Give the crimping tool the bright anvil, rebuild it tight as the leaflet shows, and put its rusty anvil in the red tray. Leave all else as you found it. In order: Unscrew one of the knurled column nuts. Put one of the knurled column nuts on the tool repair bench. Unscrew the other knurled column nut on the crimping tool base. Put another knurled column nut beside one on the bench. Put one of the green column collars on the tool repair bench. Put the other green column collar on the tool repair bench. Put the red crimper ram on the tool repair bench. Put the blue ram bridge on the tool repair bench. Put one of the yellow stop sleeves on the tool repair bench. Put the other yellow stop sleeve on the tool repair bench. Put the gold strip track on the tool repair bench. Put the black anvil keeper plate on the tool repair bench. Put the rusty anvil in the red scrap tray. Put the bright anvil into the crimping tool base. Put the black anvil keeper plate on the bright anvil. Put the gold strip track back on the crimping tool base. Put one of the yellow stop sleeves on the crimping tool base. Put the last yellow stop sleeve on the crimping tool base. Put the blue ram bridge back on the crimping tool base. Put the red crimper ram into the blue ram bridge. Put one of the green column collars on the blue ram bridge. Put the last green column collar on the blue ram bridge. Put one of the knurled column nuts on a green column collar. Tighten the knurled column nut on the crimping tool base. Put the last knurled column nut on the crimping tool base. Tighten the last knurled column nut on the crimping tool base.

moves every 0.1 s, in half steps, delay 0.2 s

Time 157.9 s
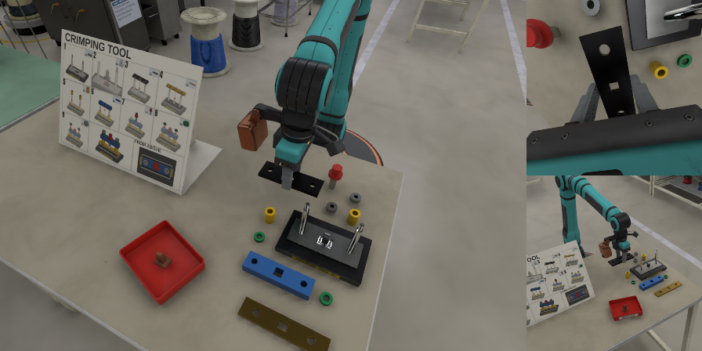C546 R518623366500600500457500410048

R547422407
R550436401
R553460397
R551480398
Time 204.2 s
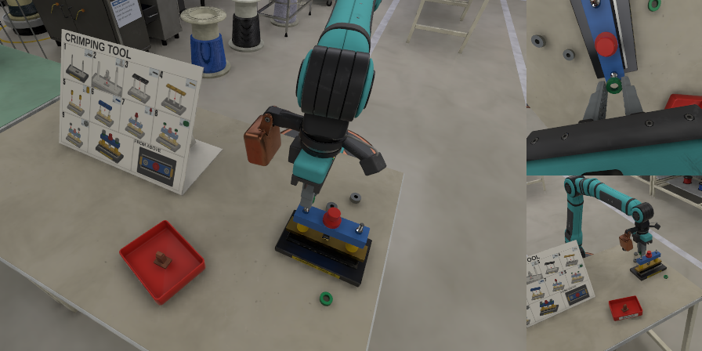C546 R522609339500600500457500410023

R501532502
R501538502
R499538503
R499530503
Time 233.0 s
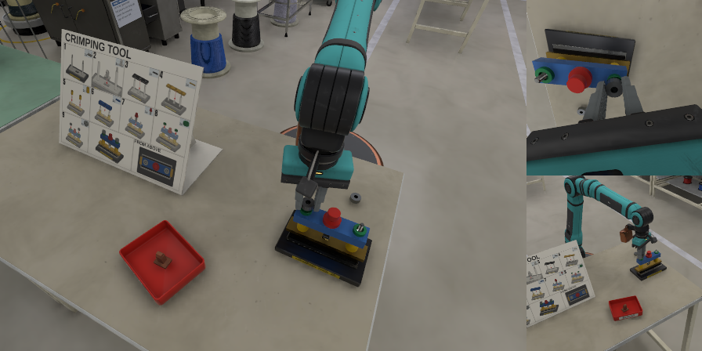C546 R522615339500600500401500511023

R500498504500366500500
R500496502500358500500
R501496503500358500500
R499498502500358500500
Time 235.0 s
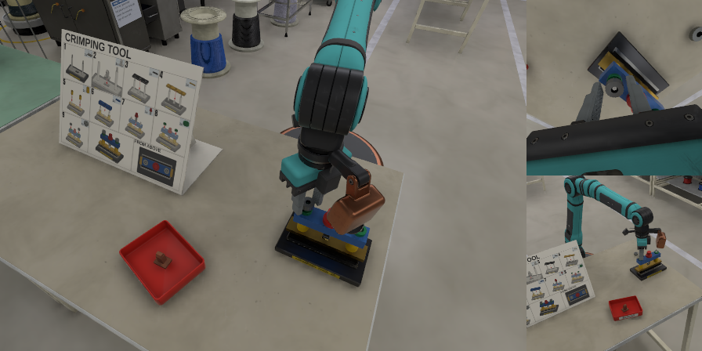C546 R522615339500600500581500559036

R500496503500358500500
R499496503500360500500
R500498502500360500500
R500498502500366500500
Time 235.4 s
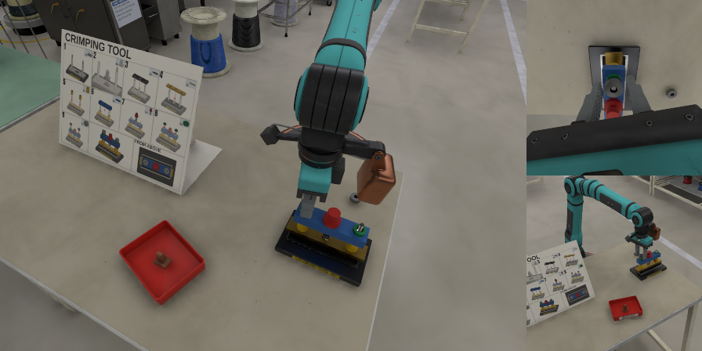C546 R522615339500600500510500600036

R500498502500404500500
R499498502500458500464
R501498503500532500500
R500498503500590500500
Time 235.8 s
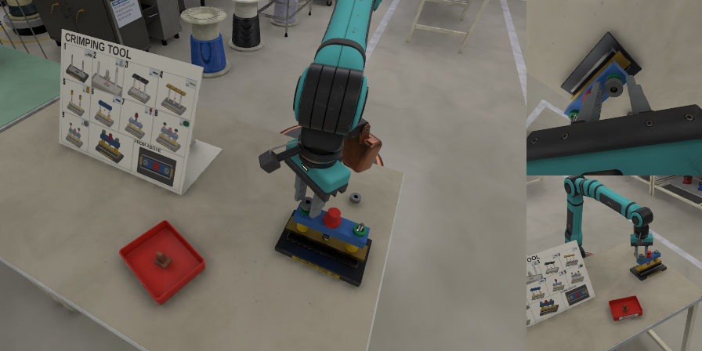C546 R522615339500600500443501582035

R501498503500628500500
R500498504500640500500
R499498504500644500500
R500498504500642500500
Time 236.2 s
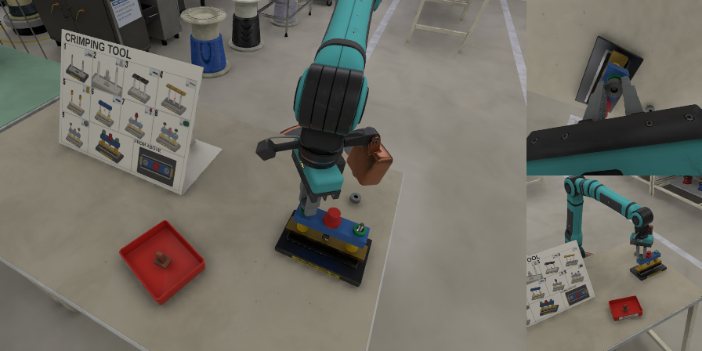C546 R522615339500600500488500599023

R500498502500642500500
R499498503500642500500
R500498503500642500500
R500498503500642500500
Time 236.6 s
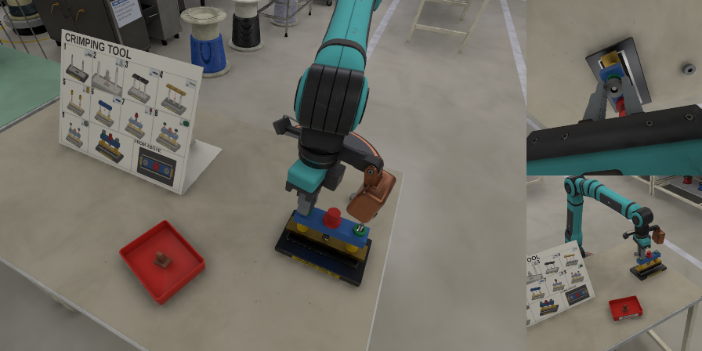C546 R522615339500600500566500575023

R501498503501642498500
R499498502501642498500
R500498502500642498500
R500498502500642500500
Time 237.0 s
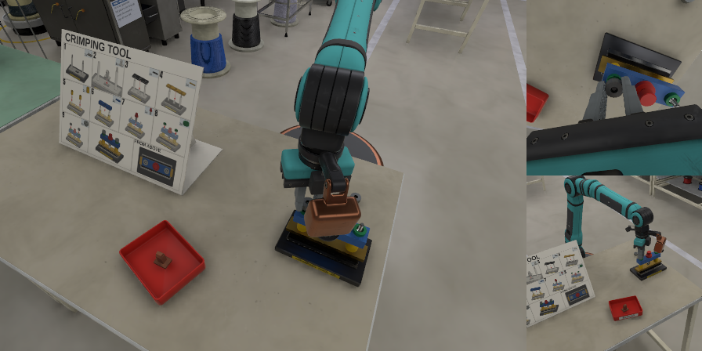C546 R522615339500600500600500501023

R499498503500642500500
R499498503500642500500
R500498503500640500500
R499498502500640500500
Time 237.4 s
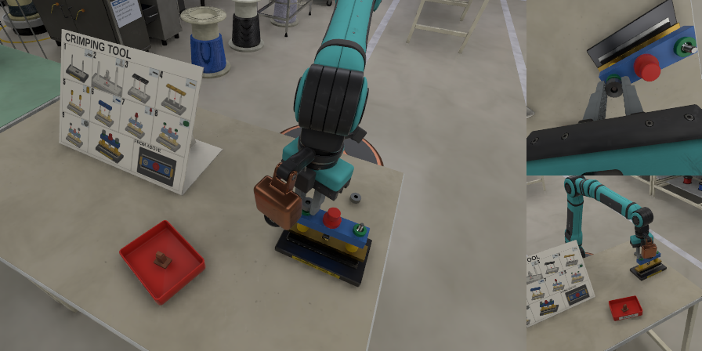C546 R522615339500600500567500426023

R498498504500640500500
R499498504500642500500
R498498504500642500500
R498498502500642500500
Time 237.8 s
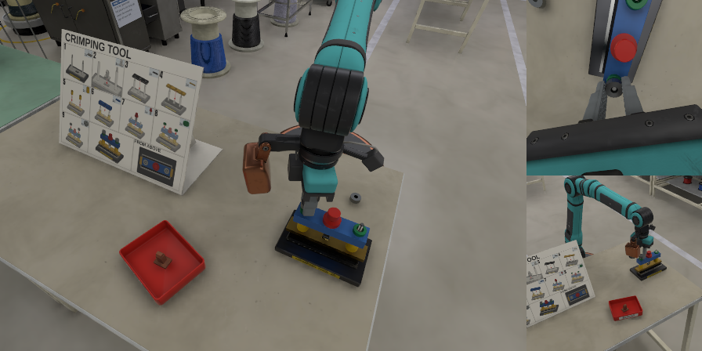C546 R522615339500600500491500400023

R499498503500642500500
R500498503500642500500
R499498504501642499500
R500498504501634498500
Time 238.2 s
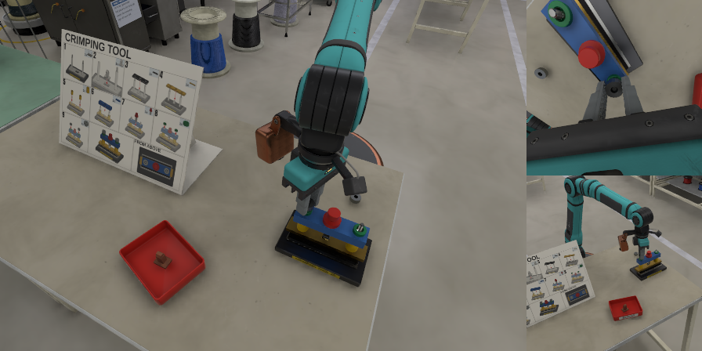C546 R522615339500600500420500441023

R499498504501594498500
R500498504500550500500
hold
hold
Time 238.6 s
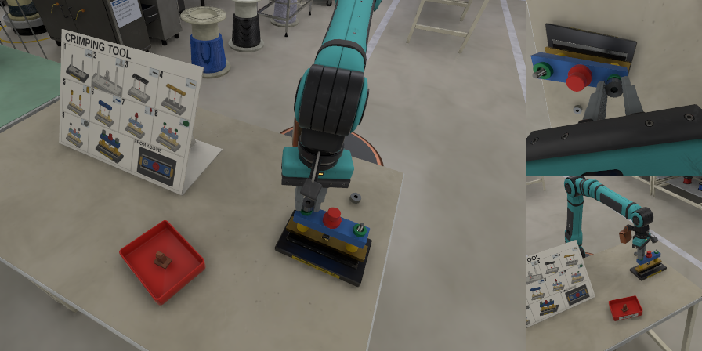C546 R522615339500600500400500507023

hold
R498498504500452500513
R498498504500406500500
R500496502500368500500
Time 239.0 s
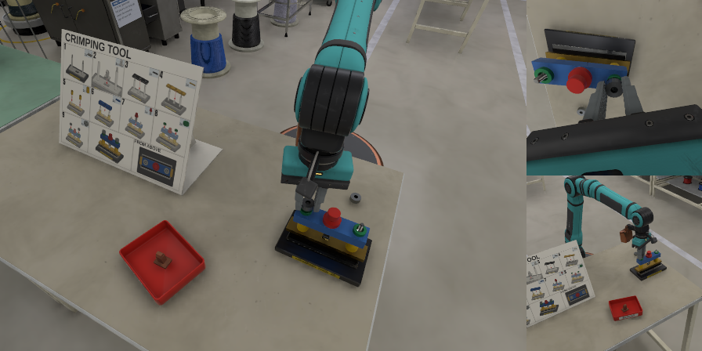C546 R522615339500600500401500510025

R500496502500358500500
R501496503500358500500
R501498503500358500500
R500498503500358500500
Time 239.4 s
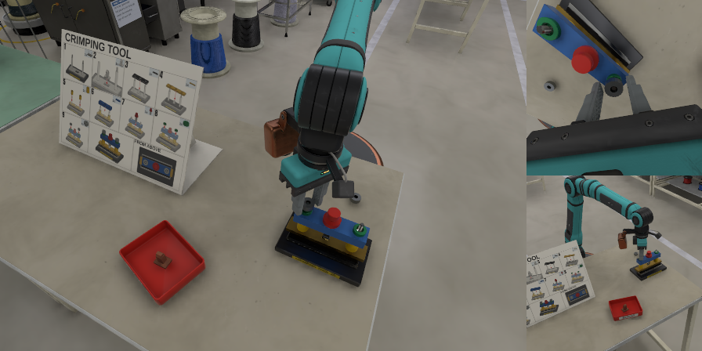C546 R522615339500600500419500441036

R501498502498358501500
R501498502498358501500
R500496502498360500500
R500496502500360500500
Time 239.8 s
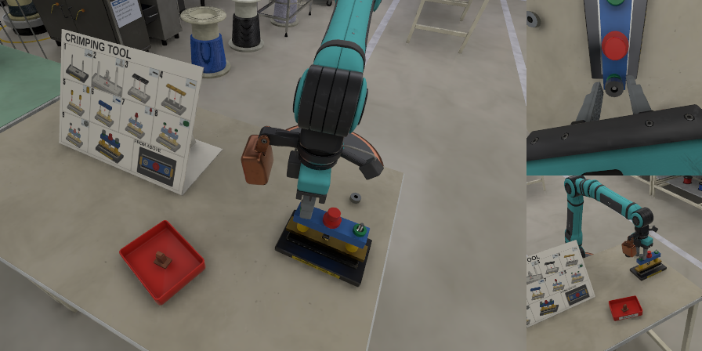C546 R522615339500600500490500400036

R500498502500360500500
R499498502498358499500
R500498503498358499500
R500496503499358499500
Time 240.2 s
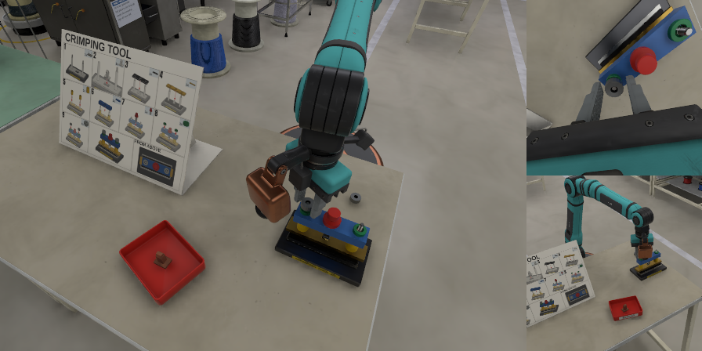C546 R522615339500600500567500426036

R499498503500358500500
R499498503498358501500
R498498502498360500500
R500496504498360500500
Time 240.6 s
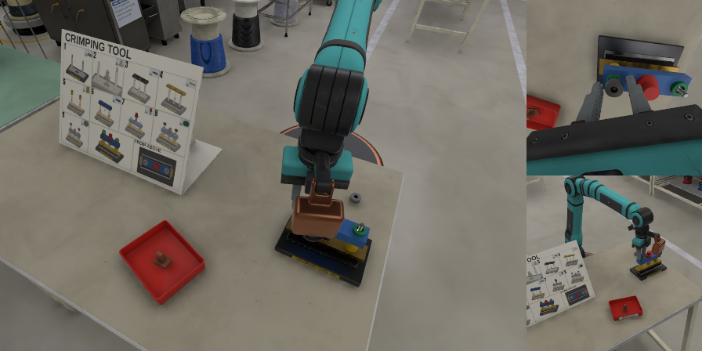C546 R522615339500600500600500501036

R499496502500360500500
R501498503500358500500
R501498501500358500500
R500498503500358500500
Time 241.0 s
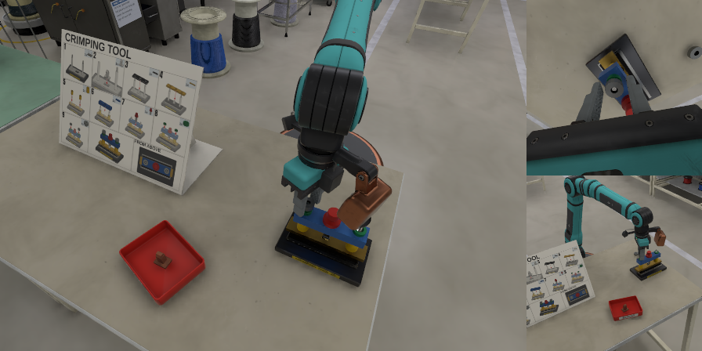C546 R522615339500600500567500574036

R499496503500358500500
R498498502500360500500
R500498502500366500500
R500498502500406500500
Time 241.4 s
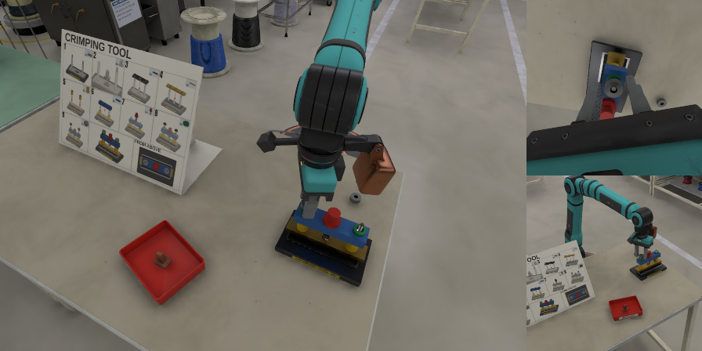C546 R522615339500600499489501599036

R501496503500450500500
hold
hold
hold
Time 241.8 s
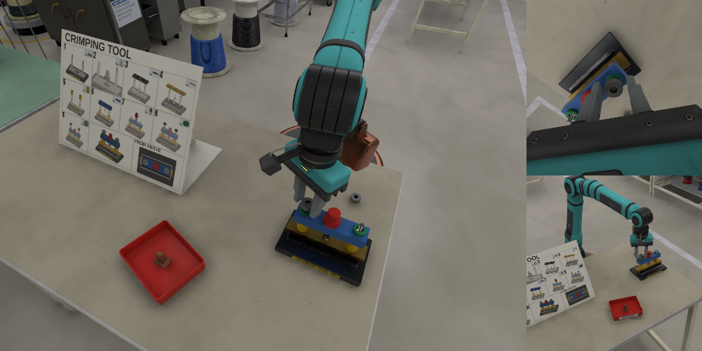C546 R522615339501600500441501581036

R499498502500546500464
R499498502500594500500
R499498502500632500500
R500498504500640500500
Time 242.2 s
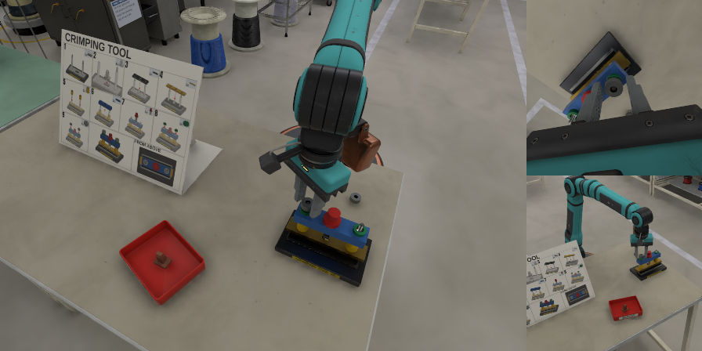C546 R522615339500600500450501587026

R499498504500640500500
R500498504500640500500
R500498502500642500500
R499498503500642500500
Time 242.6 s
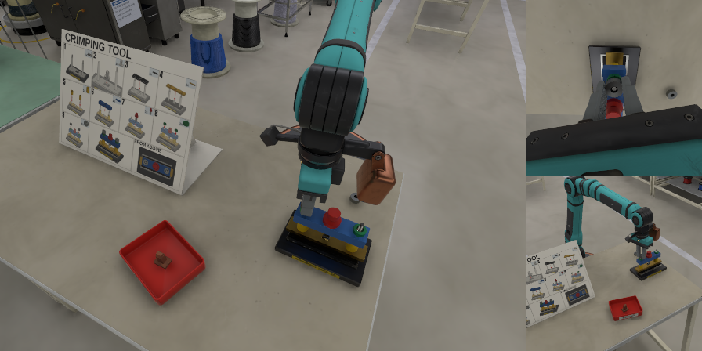C546 R522615339500600500529500596023

R500498503500642500500
R500498503500640500500
R501498503501640498500
R499498502501640498500
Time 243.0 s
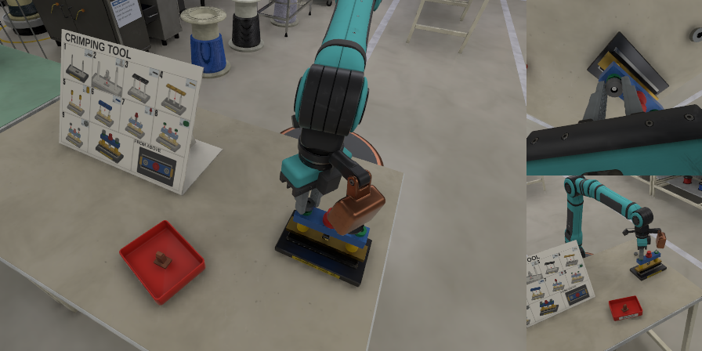C546 R522615339500600500591500542023

R500498502500640498500
R500498502500640500500
R499498502500642500500
R499498503500642500500
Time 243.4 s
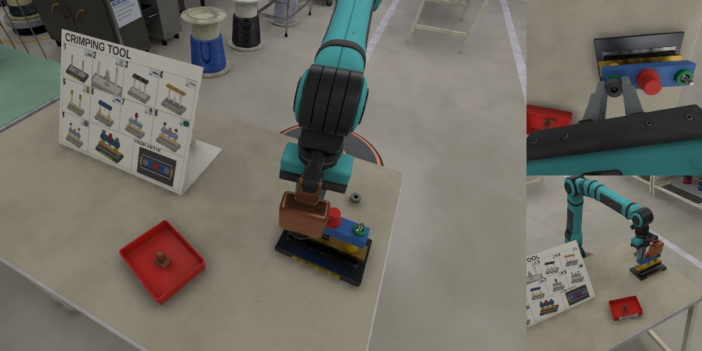C546 R522615339500600500592500461023

R500498503500642500500
R500498503500636500500
R498498504500618500500
R499498504500596500500
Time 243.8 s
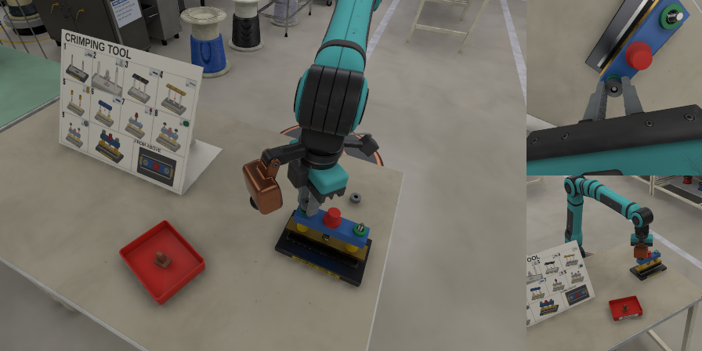C546 R522615339500600500533500406023

R500498504500578500500
R498498504500572500500
R498498502500570500500
R499498502500570500500
